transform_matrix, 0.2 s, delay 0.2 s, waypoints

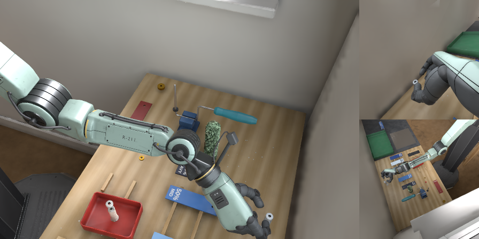R 829 -306 97, 74 3 -68, 5 -100 0, 16, tips 22 31 129, 23 81 131, 8 52 89, -13 48 79. Base. Camera 611 -632 859, 3 64 -76, 100 -6 -1
matrix: 0.676 0.049 0.735 0.829 0.036 -0.999 0.034 -0.306 0.736 0.004 -0.677 0.097; gripper: 0.016; thumb: 0.022 0.031 0.129; index: 0.023 0.081 0.131; middle: 0.008 0.052 0.089; ring: -0.013 0.048 0.079
base: 0.000 0.000 0.000

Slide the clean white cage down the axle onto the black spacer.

matrix: 0.676 0.049 0.735 0.847 0.036 -0.999 0.034 -0.305 0.736 0.003 -0.677 0.077; gripper: 0.017; thumb: 0.022 0.031 0.128; index: 0.023 0.082 0.130; ring: -0.013 0.048 0.080
